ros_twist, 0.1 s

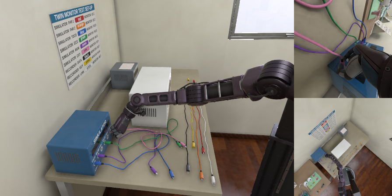R 248 -739 46, 22 -74 -63, 81 50 -31, 3, tips 16 28 90, 15 49 92, 5 38 53, -9 36 47, -18 35 43. Base. Camera 739 -122 666, -67 -55 -49, -61 79 -4

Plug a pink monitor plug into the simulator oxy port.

twist: {linear: {x: 0.000, y: -0.001, z: 0.004}, angular: {x: 0.00, y: 0.00, z: 0.00}}
gripper: {position: 0.000}
thumb: {thumb_x: 0.000, thumb_y: 0.000, thumb_z: 0.000}
index: {index_x: 0.000, index_y: 0.000, index_z: 0.000}
middle: {middle_x: 0.000, middle_y: 0.000, middle_z: 0.000}
ring: {ring_x: 0.000, ring_y: 0.000, ring_z: 0.000}
little: {little_x: 0.000, little_y: 0.000, little_z: 0.000}
cmd_vel: {linear: {x: 0.000, y: 0.000}, angular: {z: 0.00}}
